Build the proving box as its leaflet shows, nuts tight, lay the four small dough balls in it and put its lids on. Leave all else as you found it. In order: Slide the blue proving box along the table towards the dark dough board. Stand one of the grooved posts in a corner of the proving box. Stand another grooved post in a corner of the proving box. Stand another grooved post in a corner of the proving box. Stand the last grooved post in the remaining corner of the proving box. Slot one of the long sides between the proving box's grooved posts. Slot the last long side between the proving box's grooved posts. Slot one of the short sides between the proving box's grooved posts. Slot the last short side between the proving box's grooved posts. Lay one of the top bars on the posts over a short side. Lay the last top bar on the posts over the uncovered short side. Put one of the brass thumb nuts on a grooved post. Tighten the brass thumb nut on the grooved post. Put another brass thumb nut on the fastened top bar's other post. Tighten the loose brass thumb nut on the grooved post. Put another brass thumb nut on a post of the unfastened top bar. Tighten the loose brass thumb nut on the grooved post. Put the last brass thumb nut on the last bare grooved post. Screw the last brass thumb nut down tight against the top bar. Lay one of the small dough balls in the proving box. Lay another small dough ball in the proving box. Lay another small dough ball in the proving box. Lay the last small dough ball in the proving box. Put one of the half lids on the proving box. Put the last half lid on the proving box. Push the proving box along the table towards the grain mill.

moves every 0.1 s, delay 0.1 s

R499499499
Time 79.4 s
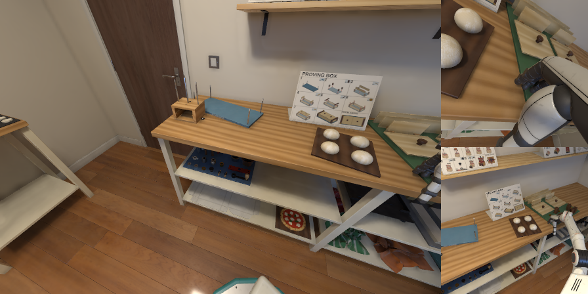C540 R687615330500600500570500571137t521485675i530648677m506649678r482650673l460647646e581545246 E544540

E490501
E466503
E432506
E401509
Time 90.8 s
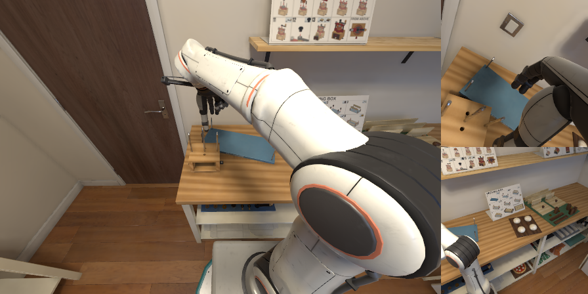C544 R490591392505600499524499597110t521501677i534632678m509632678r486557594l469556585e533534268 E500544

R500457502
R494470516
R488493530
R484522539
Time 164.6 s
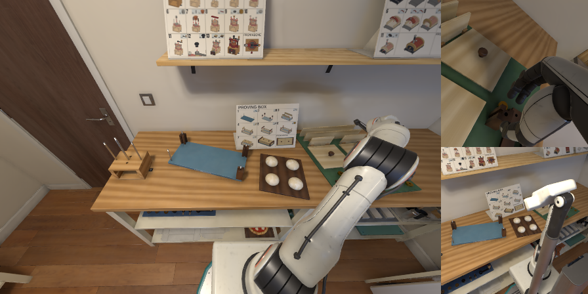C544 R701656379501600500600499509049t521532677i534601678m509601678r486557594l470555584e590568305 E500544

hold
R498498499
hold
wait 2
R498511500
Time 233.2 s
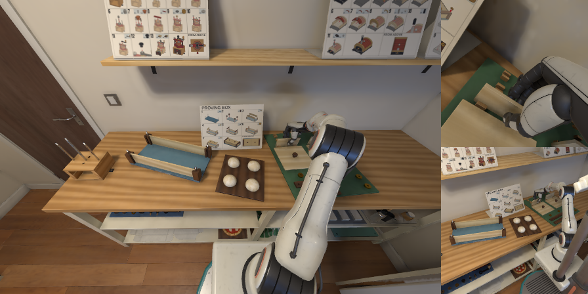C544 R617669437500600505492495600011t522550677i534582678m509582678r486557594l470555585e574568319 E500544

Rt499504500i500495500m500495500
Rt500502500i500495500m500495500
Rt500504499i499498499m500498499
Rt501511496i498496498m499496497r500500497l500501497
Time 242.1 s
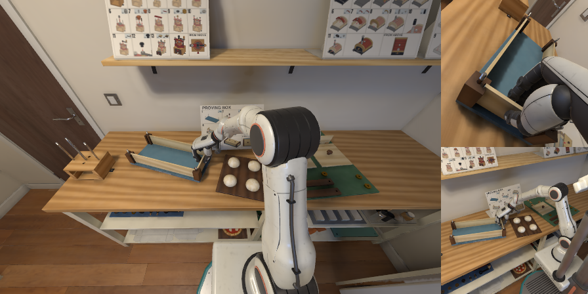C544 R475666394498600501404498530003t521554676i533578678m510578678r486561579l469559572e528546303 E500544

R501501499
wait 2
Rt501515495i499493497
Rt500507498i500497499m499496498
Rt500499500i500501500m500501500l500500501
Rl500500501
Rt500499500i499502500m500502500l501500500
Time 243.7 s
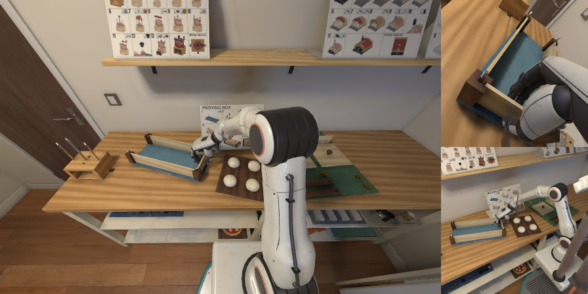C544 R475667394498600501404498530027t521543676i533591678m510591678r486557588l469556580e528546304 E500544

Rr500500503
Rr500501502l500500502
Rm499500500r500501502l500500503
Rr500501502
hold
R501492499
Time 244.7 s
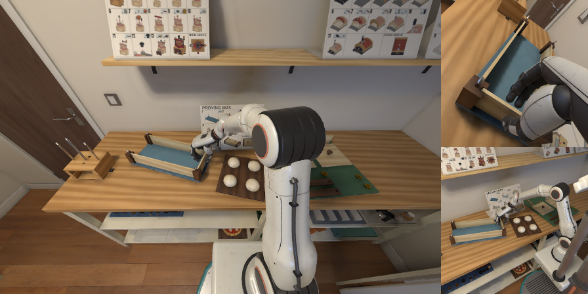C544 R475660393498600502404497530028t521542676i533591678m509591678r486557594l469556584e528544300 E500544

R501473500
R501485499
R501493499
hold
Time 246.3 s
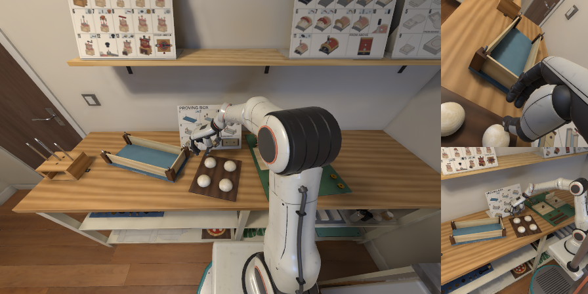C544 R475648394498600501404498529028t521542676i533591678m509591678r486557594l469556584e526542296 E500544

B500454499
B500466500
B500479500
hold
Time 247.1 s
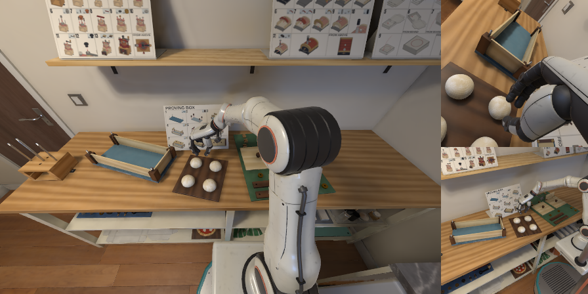C544 R475649394498600501404498529028t521542676i533591678m509591678r486557594l469556584e530542296 E500544

R513499503500503500500
R526499508500506500500t501504499i500498499m500498499r500500499
R542499514500510500500t501500500i500499500m500499500r500499500
R553499518500513500500t501504500i500499500m500498500r500500499l501500500
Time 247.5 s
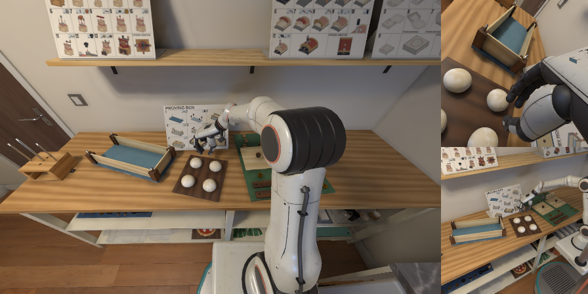C544 R482649396498600501406498535025t521544676i533590677m509590677r486557594l469556584e531541296 E500544

R562499521500514500500t501508498i500497499m500496499r500500496l501500497
R565500522500515500500t500499500i501500500m500501500r500501500l501500501
R567500523499516499500r500500501
R567500524499516499500i500502501m500502501
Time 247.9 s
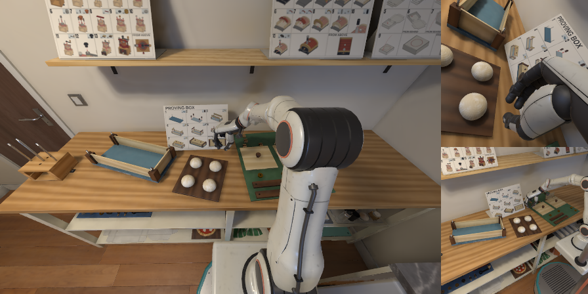C544 R509649405497600501416497555021t522547675i534589677m509589677r486557592l470556584e537541296 E500544

R566500524500516499500
R565500523501516498500
R566500523500516498500
R566499523500516498500
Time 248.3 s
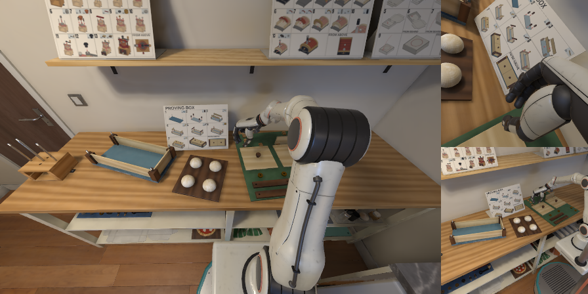C544 R537649415498600501432498573026t522543676i533590678m509590678r486557594l470556585e545544300 E500544

R566500523500515499500
R566499524501516499500
R566500524501516498500
R565500524501516498500
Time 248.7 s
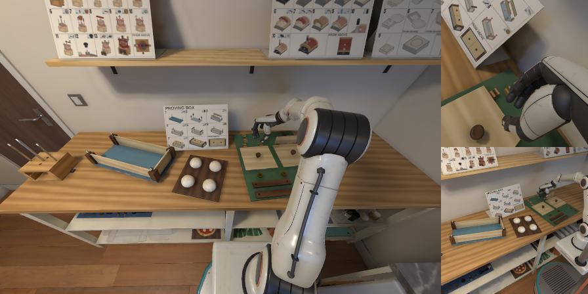C544 R566649425498600500451499587026t522543676i533590678m509590678r486557594l470556585e553549306 E500544

R564500523500516498500
R565499524500516498500
R565499524501516498500
R564500523501515498500
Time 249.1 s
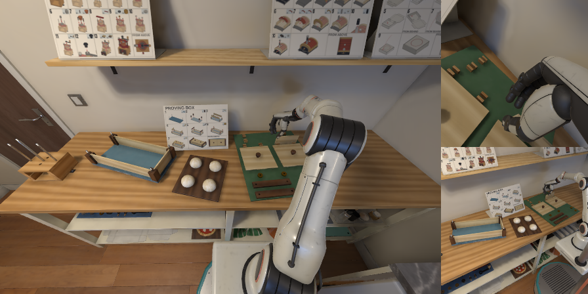C544 R594650435499600499473501596026t522543676i533590678m509590678r486557594l470556585e563557314 E500544

R559504522501514498500
R551509519501513499500
R532516512502508499500
R512519505502503498500
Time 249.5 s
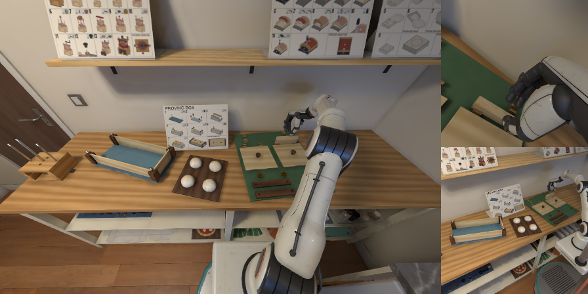C544 R618653443498600499492501600026t522543676i533590678m509590678r486557594l470556585e573571322 E500544

R501512501
hold
hold
hold
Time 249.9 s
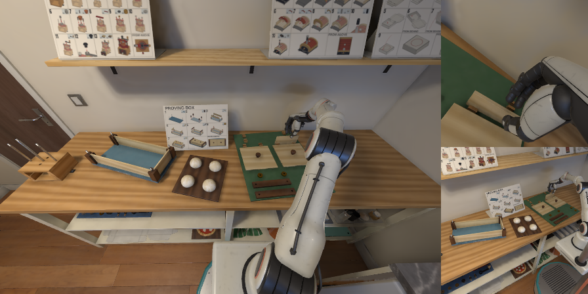C544 R620657443500600500493500600026t522543676i533590678m509590678r486557594l470556585e575574323 E500544

hold
hold
R498499500
R497498500
hold
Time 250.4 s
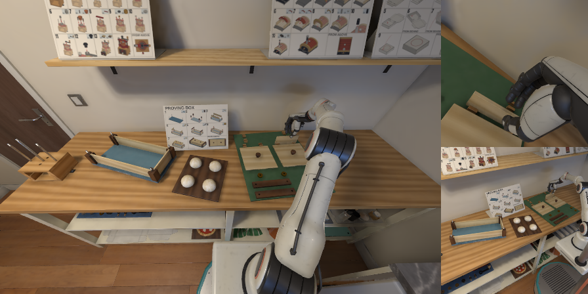C544 R620658444500600500493500600026t522543676i533590678m509590678r486557594l470556585e575574323 E500544

hold
hold
R496505499498500500500
R494512499496499499500
R495519499496499499500
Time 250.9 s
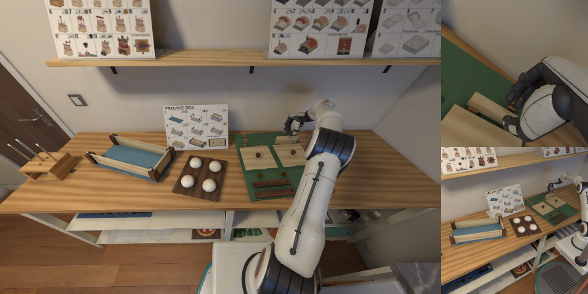C544 R619658444500600499493501600026t522543676i533590678m509590678r486557594l470556585e574574324 E500544

R498522498
R500519498
R500513498
R499505498
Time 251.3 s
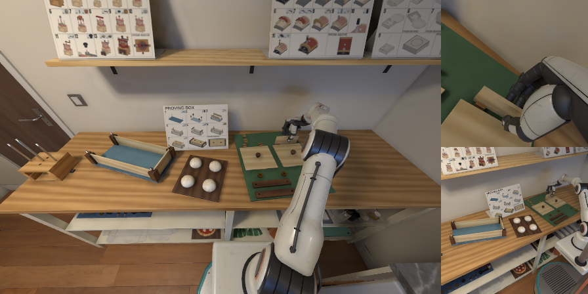C544 R618667443500600495492505600026t522543676i533590678m509590678r486557594l470556585e575578326 E500544

hold
R499498499
Rt500502501i500497500m500497500
Rt500504501i500495500m500495500
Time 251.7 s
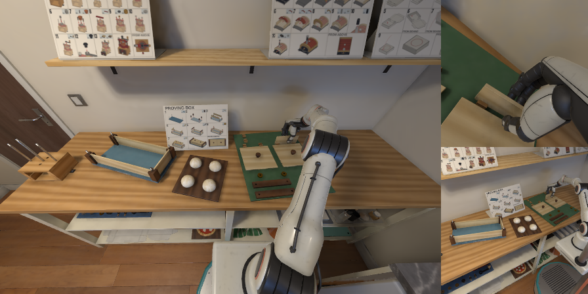C544 R618669443501600496492505600026t522543676i533590678m509590678r486557594l470556585e575578326 E500544

Rt500504500i500495500m500495500
Rt500506500i500495500m500495500
Rt500505500i500495500m500495500
Rt500505500i500495500m500495500
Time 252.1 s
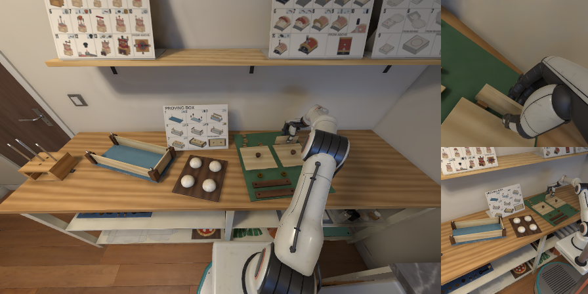C544 R618669443501600495492505600016t522548677i533585678m509584678r486557594l470556585e575578326 E500544

R500499499t500505500i500495500m500495500
Rt500505500i500495500m500495500
Rt499500500i500494500m500500499
Rt500505498i500498499m500497498l500500499
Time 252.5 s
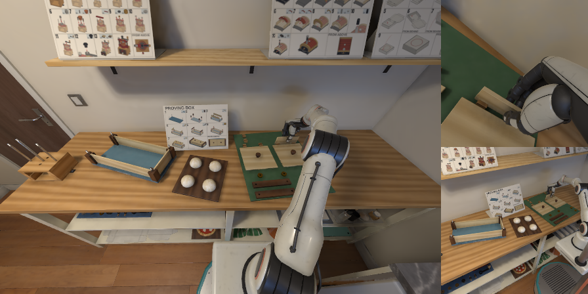C544 R618669443501600496492504600006t522552677i534579679m509579679r486557594l470556585e575578326 E500544

Rt501513496i499496498m500495497r500501497l500500497
Rt502520494i498494497m500492497r500500496l501500496
Rt501519494i498492497r500500496l501501496
Ri498491496m499491496r500500496l501501496
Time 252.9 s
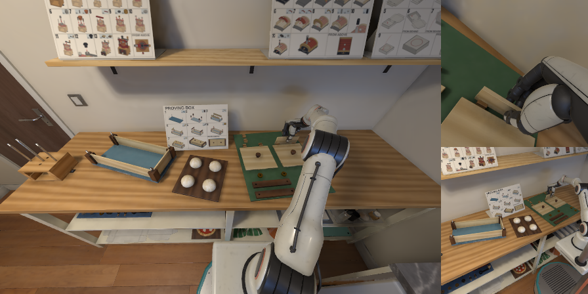C544 R618669443501600496492504600004t522554677i534579678m509579678r486557591l470556582e575578326 E500544

Rm499490496r500500496l501501497
Rr500501496l500501497
Ri498491497r500501496l500501497
hold
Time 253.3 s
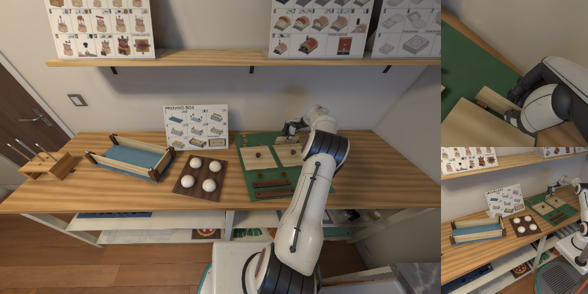C544 R618669443501600496492504600003t522554677i534578678m509579678r486557586l470557578e575578326 E500544

Rr499501496l500501497
hold
R500499498r499501497l500501497
Rt502518494r500502498
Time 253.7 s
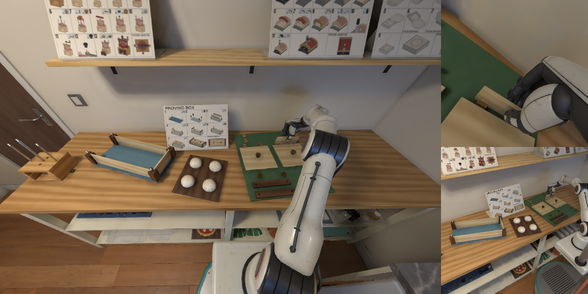C544 R618669443501600496492504600003t522554677i534578678m509579678r486559581l469559574e575578326 E500544

hold
hold
R500488498
R499476496
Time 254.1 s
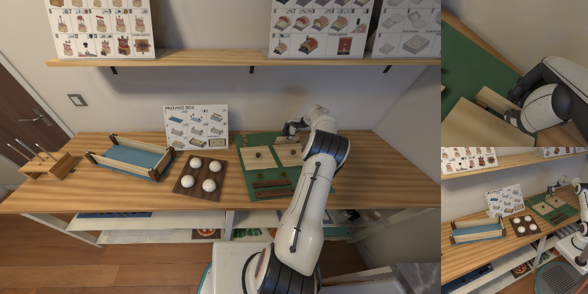C544 R618669443501600496492504600003t522554677i534579678m509579678r486560580l469559572e575578326 E500544

R494466485
R488468472
R485472464
R485480464
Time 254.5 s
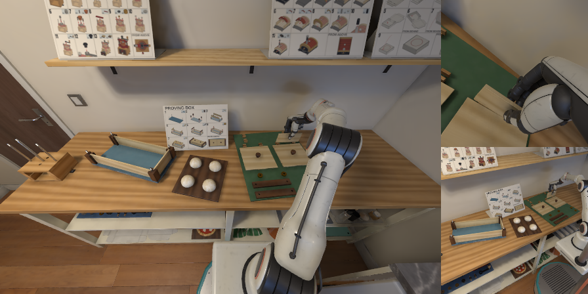C544 R615656435501600496492504600003t522554677i534579678m509578678r486560580l469559572e572568320 E500544

R488488472
R492493481
R496496490
hold
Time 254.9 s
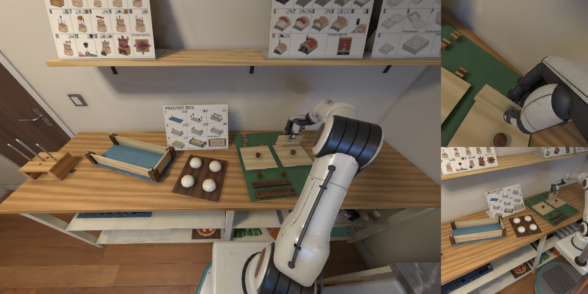C544 R611651425501600497492504600003t522554677i534579678m509578678r486560580l469559572e567556310 E500544

hold
hold
R499499499
B500505500
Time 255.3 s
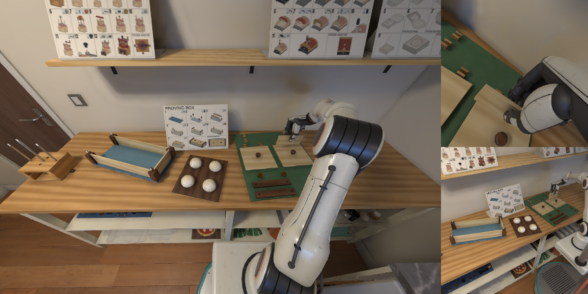C544 R611651425501600496492504600003t522554677i534579678m509578678r486560580l469559572e567556310 E500544

B500512500
B500522500
B499530500
B499539500
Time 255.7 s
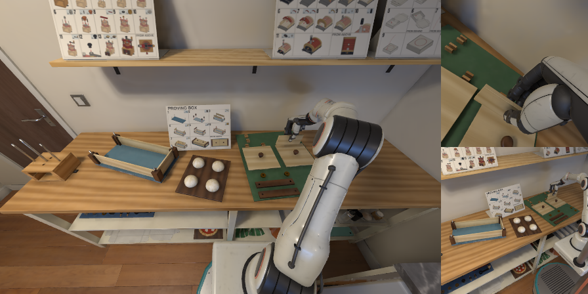C544 R610651425500600495492505600003t522554677i534579678m509578678r486560580l469559572e568556310 E500544

B499545500
B499551499
B499558499
B499563500
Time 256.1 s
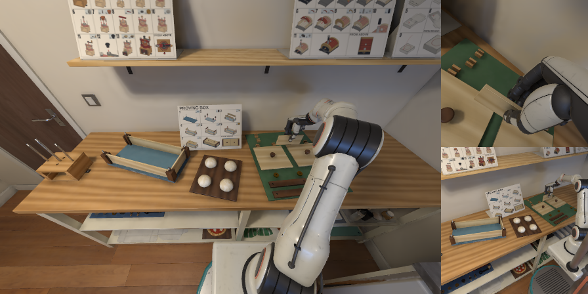C544 R610651425500600495492505600003t522554677i534579678m509578678r486560580l469559572e566556310 E500544

B498566500
B498569500
B498571500
B499571500
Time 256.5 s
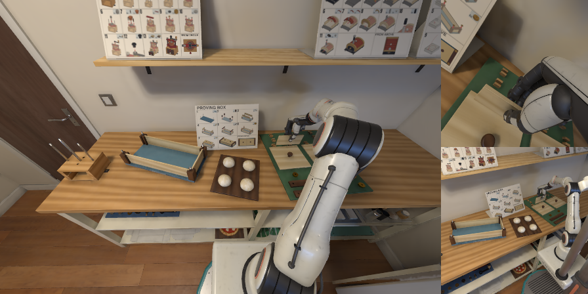C544 R610651425500600496492505600003t522554677i534579678m509578678r486560580l469559572e571556310 E500544

B499570499
B499567499
B499564500
B499560500
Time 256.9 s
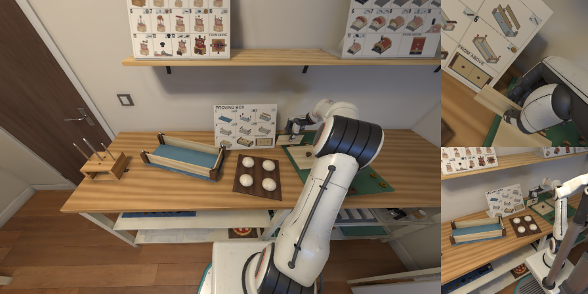C544 R611651425501600496492505600003t522554677i534579678m509578678r486560580l469559572e570556310 E500544

B498554500
B498549500
B499543500
B500535500
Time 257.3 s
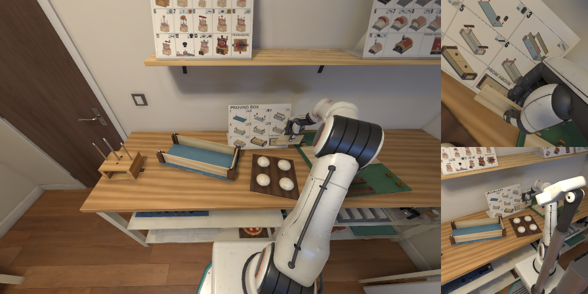C544 R611651425501600496492505600003t522554677i534579678m509578678r486560580l469559572e569555310 E500544

B500525500
B500517500
Rt502517494m499490495r499501499 B500509500
hold
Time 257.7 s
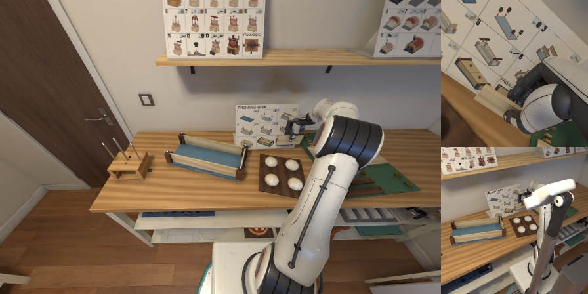C544 R611651425501600495492505600003t522554677i534579678m509578678r486560580l469559572e568555310 E500544

hold
hold
hold
R496488491
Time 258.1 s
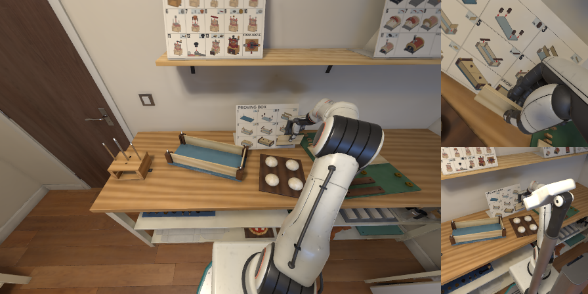C544 R611651425501600495492505600003t522554677i534579678m509578678r485561579l469559572e567556310 E500544

R491478483
R478470478501497501500
R463470478501494502500
R448479485502491502500
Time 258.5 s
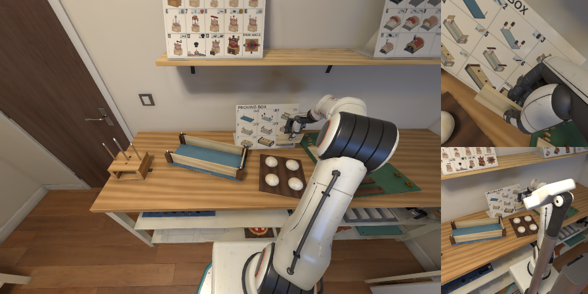C544 R604642418500600497490503599003t522554677i534579678m509578678r485561579l469559572e563550304 E500544

R437489493503488503500
R431496498503487504500
R431497499503487504500
R431498499503486505500
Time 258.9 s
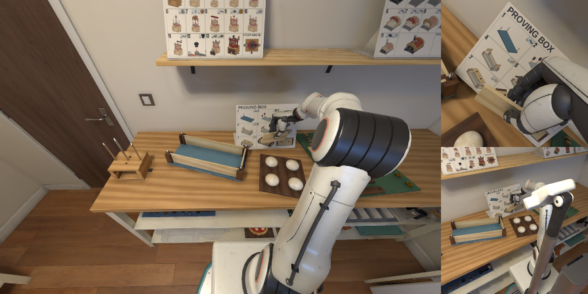C544 R577638417497600502473497596003t522554677i534579678m509578678r485561579l469559572e554543295 E500544

R432497499504486505500
R432497498504487505500
R430497498504487505500
R432498499504487505500
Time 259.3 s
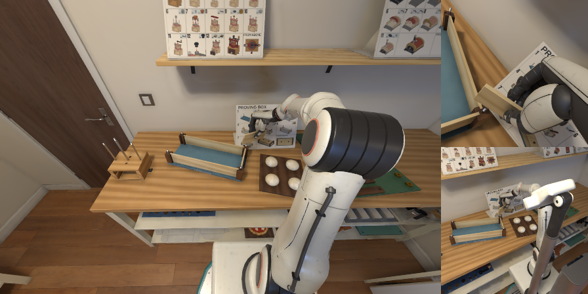C544 R548637417491599507455490589003t522554677i534579678m509578678r485561579l469559572e547540293 E500544

R432498499504486505500
R432497499504486505500
R431497499504486505500
R432497500504487505500
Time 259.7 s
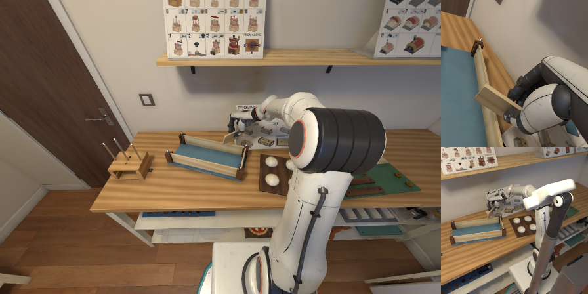C544 R519636418485598510439483577003t522554677i534579678m509578678r485561579l469559572e542540294 E500544

R431497500504487505500
R433497499505487505500
R432497499505486506500
R432497499504486506500
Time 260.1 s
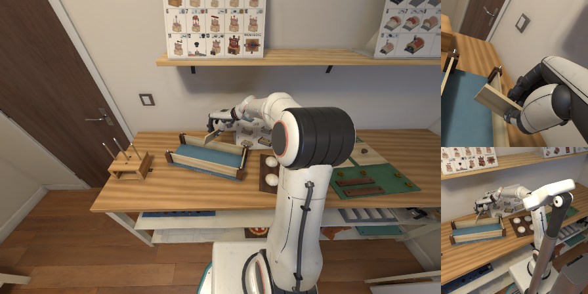C544 R489635419478597512426475563003t522554677i534579678m509578678r485561579l469559572e536542298 E500544

R434498500504487505500
R433497500505487505500
R431497500505487505500
R431498500505487505500
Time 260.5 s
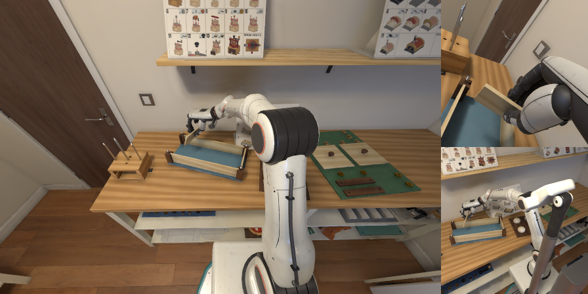C544 R459634420470595512417468545003t522554677i534579678m509578678r485561579l469559572e529547306 E500544

R436501502504488505500
R448512507503491505500
R463524512503494504500
R480527510
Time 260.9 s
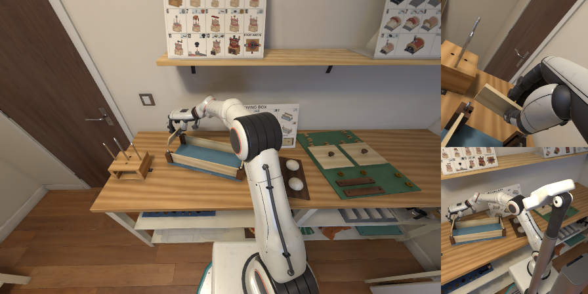C544 R434638423465593511412463530003t522554677i534579678m509578678r485561579l469559572e519556316 E500544

R493522504
R500512499501500502500
hold
hold
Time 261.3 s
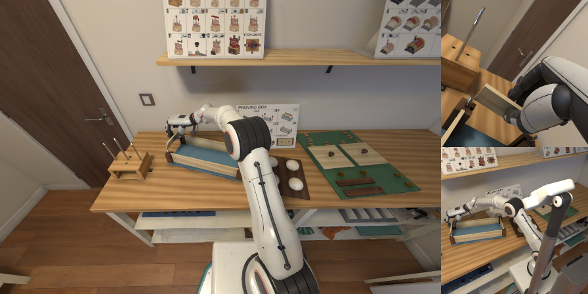C544 R431646425463592512412461528003t522554677i534579678m509578678r485561579l469559572e516562321 E500544

hold
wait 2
R502499500
R503499500
hold
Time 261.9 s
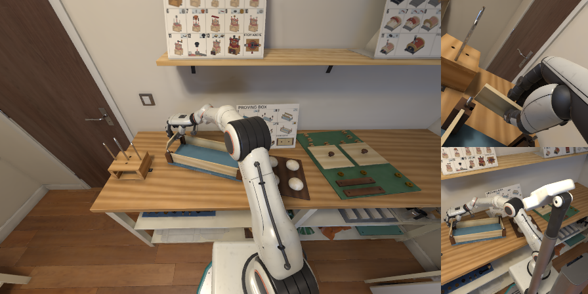C544 R431646425463592512412461528003t522554677i534579678m509578678r485561579l469559572e516562321 E500544

hold
hold
R503500499500499500500
R505502499501498500500
R506503499501498500500
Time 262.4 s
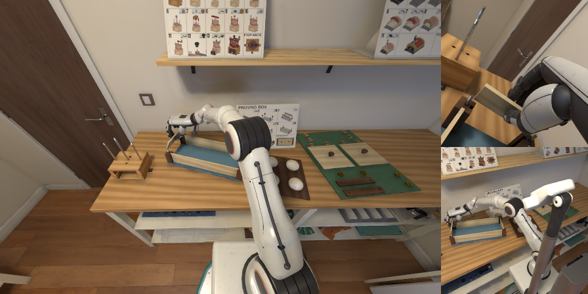C544 R432647425463592512412461527003t522554677i534579678m509578678r485561579l469559572e517563322 E500544

R506503499501498500500
R506502499
R505502499500499500500
R504501498
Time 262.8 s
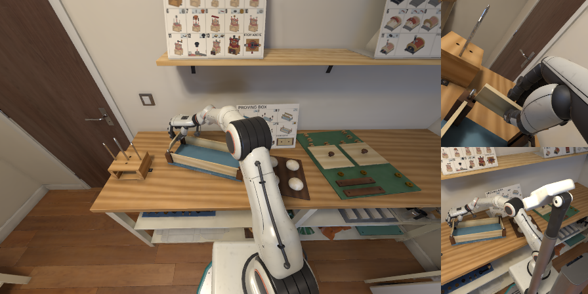C544 R434648425462592512411461524003t522554677i534579678m509578678r485561579l469559572e517563322 E500544

R503502498
R503501498t501516495m499489495
R504501498500500499500
R502500499499500497500
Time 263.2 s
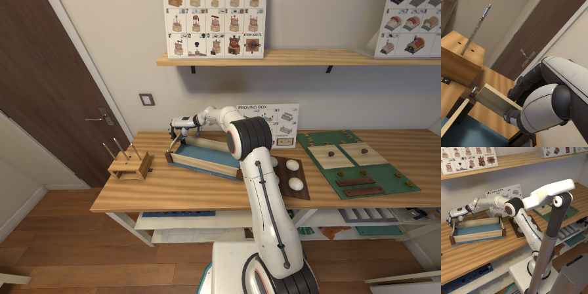C544 R435649425463592512411461524003t522554677i534579678m509578678r485561579l469559572e518563323 E500544

R499499499498500494500
R494498500497500489500
R490497502496500484500
R487498503495500482500
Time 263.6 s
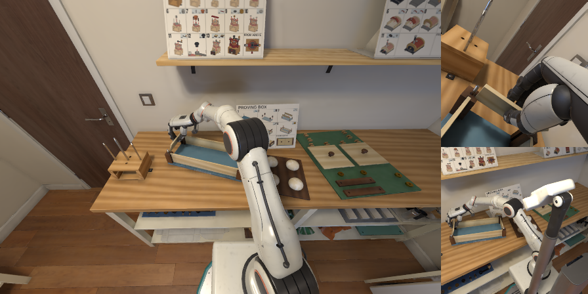C544 R434650425474596508407473525003t522554677i534578678m508577678r485561579l469559572e516564323 E500544

R488499503495500482500
R490500502496500484500
R491501502497500487500
R495500501499500492500
